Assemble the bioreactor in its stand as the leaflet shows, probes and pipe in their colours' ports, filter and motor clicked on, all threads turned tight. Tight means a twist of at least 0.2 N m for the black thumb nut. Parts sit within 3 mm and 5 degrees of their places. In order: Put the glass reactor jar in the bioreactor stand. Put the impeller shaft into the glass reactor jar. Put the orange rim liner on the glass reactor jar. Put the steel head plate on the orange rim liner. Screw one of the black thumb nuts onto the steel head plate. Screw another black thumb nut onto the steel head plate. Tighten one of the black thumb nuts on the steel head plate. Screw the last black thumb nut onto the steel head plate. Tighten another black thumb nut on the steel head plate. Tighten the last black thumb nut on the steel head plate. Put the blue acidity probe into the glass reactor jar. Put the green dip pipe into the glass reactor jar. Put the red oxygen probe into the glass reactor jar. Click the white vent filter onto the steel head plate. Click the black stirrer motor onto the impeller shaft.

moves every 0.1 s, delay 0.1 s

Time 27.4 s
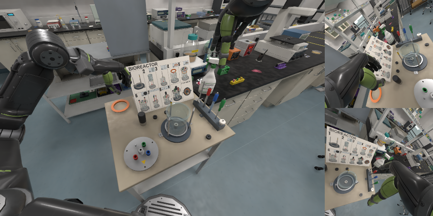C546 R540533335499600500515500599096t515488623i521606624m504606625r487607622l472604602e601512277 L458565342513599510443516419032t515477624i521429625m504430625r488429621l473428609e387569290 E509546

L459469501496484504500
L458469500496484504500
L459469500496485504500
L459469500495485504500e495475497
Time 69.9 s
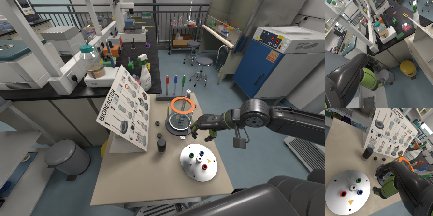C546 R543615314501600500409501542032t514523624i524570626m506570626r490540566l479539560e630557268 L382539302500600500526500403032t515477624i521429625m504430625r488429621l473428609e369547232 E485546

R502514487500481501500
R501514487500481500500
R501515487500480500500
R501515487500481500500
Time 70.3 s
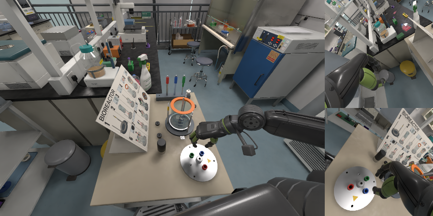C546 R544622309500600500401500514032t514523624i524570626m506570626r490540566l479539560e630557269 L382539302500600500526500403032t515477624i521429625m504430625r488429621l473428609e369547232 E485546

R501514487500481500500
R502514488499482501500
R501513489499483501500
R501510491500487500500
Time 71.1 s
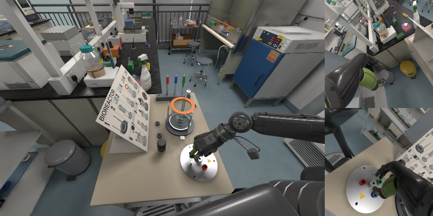C546 R544631302500600499403500476032t514523624i524570626m506570626r490540566l479539560e627555276 L382539302500600500526500403032t515477624i521429625m504430625r488429621l473428609e369547232 E485546

hold
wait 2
R500500500501499500500
hold
R500500499500500500500
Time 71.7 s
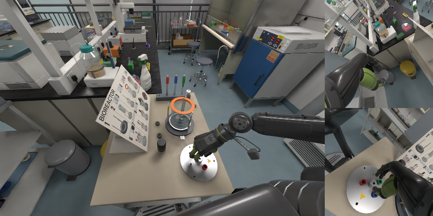C546 R544631302500600500403500475032t514523624i524570626m506570626r490540566l479539560e627555277 L382539302500600500526500403032t515477624i521429625m504430625r488429621l473428609e369547232 E485546

hold
R500499499
hold
R500500499
R502506500500501500500
R503513500
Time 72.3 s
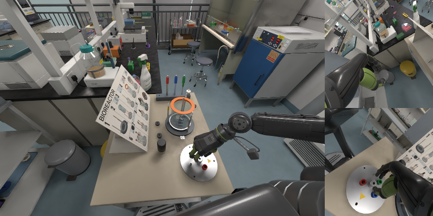C546 R544632302500600500403500476032t514523624i524570626m506570626r490540566l479539560e627555277 L382539302500600500526500403032t515477624i521429625m504430625r488429621l473428609e369547232 E485546

R502517500
R501516499e496503506
R501513499e498504503
R500509499e498503502
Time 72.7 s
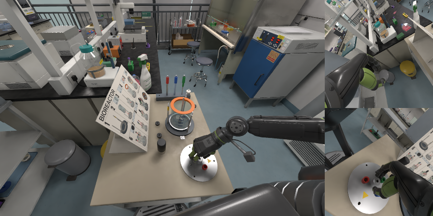C546 R545638302500600500403500477032t514523624i524570626m506570626r490540566l479539560e626555280 L382539302500600500526500403032t515477624i521429625m504430625r488429621l473428609e369547232 E485546

hold
hold
R501499499
hold
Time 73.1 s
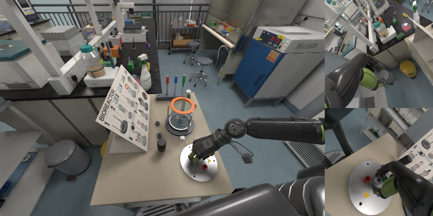C546 R545640302500600500403500476032t514523624i524570626m506570626r490540566l479539560e626556281 L382539302500600500526500403032t515477624i521429625m504430625r488429621l473428609e369547232 E485546

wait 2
Rt501505500i500494500m500494500
hold
Ri499494500m500494500
Rt500503500i499499499m500499499
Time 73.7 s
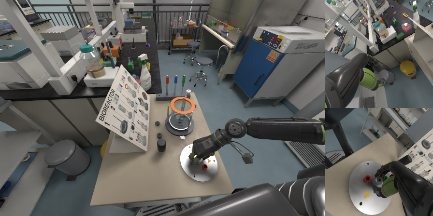C546 R545640302500600500403500477024t515527624i524566626m506566626r490540566l479539560e626556280 L382539302500600500526500403032t515477624i521429625m504430625r488429621l473428609e369547232 E485546

Rt500503500
Rt500505499i499494499m500495498l500500499
Rt502517495i499488497m500488496r500500497l501500498
Rt503528489i498482495m499483494l501500497
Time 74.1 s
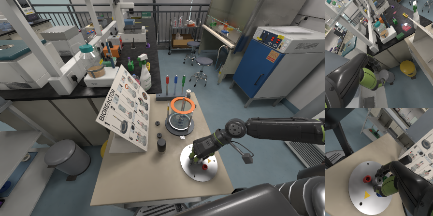C546 R545640302500600500403500476020t515529624i524565626m506565625r490540565l479539559e626556281 L382539302500600500526500403032t515477624i521429625m504430625r488429621l473428609e369547232 E485546

Rt503530487i497482493m499483492r500500497
Rt503531487i497482494m499483493r500500497l501500497
Rr500500497
Rr500500497l500500498
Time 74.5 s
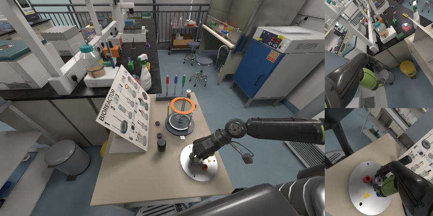C546 R545640302500600500403500476018t515530624i525563626m506564625r490540561l479539556e626556281 L382539302500600500526500403032t515477624i521429625m504430625r488429621l473428609e369547232 E485546

Rr500500497l500500498
hold
Ri496482493r500501497l500501498
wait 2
R501498500r499501499l500501499
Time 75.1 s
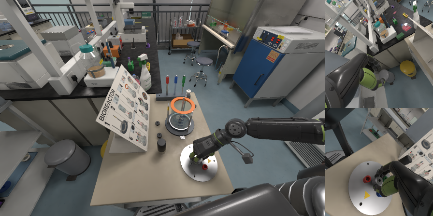C546 R545640302500600500403500476018t515530624i524563626m506564625r491541557l479540552e626556281 L382539302500600500526500403032t515477624i521429625m504430625r488429621l473428609e369547232 E485546

R501496500
R501494500
R500493500r500502499l500501499
R499490499501501500500
R499487499
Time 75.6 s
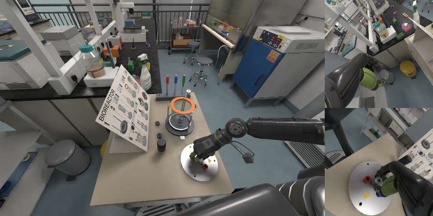C546 R545640302500600500403500477018t515530624i524563626m506564626r490542556l478541551e626556279 L382539301500600500526500403032t515477624i521429625m504430625r488429621l473428609e369547232 E485546

R499486498
R499487498
R500488499
R502496499t503519492i499490497m500488494
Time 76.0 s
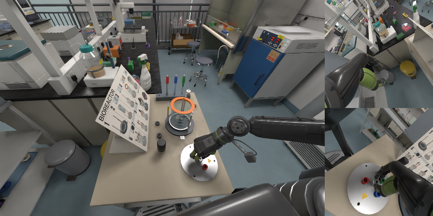C546 R545634302500600501403500477000t515547618i522553622m506553622r490543556l478542551e627556277 L382539301500600500526500403032t515477624i521429625m504430625r488429621l473428609e369547232 E485546

R501503500t503513494i499490497m500493497
Rt499489506i501503502m501504504r500497510l501497509
Rt500496503i500502500m500502502r500497509l501497508
Rt501510496i499495498m499495498r500499505l501499504
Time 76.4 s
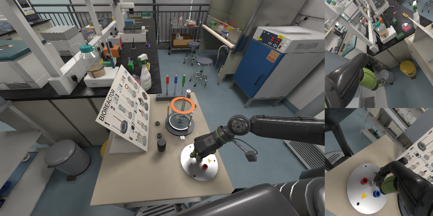C546 R545635302500600500403500477000t515543621i523553623m506553623r490541561l479539556e627556277 L382539302500600500526500403032t515477624i521429625m504430625r488429621l473428609e369547232 E485546

Rt503522490i498490497m499489495r500500497l501501498
Rt502517492i498491497m500492496r500500497
R500499499t502514494i498493497m500494497r500500497l500500498
Rt502514494i498492497r500500497l500500498
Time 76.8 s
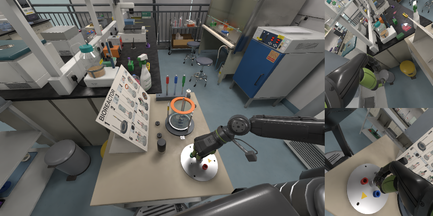C546 R545635302500600500403500477000t516546621i523553624m506550622r490540561l479540556e627556277 L382539302500600500526500403032t515477624i521429625m504430625r488429621l473428609e369547232 E485546

Rt502515493l500500498
Rr500501497l500501498
Rl500501498
Rt500490504i501505502m501507503r500500501l501500500
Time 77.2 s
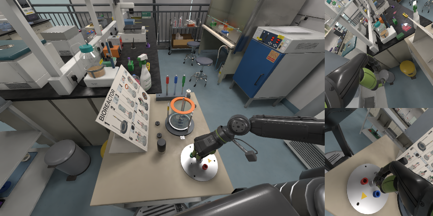C546 R545635302500600500403500477000t515546621i523553624m506550622r490541558l479540553e627556277 L382539302500600500526500403032t515477624i521429625m504430625r488429621l473428609e369547232 E485546

R501499499t499477503i502516501m500519503r500499506l500499505
R501496499t499477502l500499505
R501495499i501516501m500513501
R500494499t500494500i500506500r500500502l500500502
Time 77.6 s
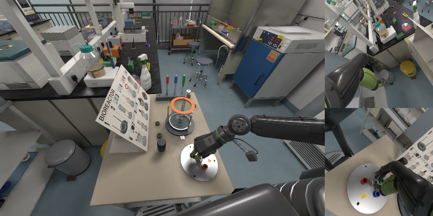C546 R545634302500600500403500477026t515526624i524567625m506568625r490540563l478539557e627556277 L382539302500600500526500403032t515477624i521429625m504430625r488429621l473428609e369547232 E485546

R500494499t501499501i499502500r500500502
R500493499r500500502l500500502
R501495499r500500502
hold
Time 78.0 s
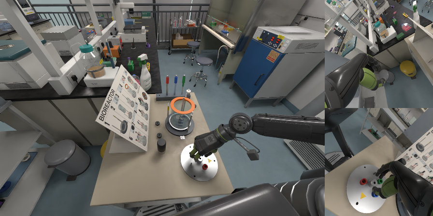C546 R545631302500600500403500477033t515523625i524571625m506571626r490540565l478539559e628555275 L382539302500600500526500403032t515477624i521429625m504430625r488429621l473428609e369547232 E485546

hold
R500499500
hold
hold
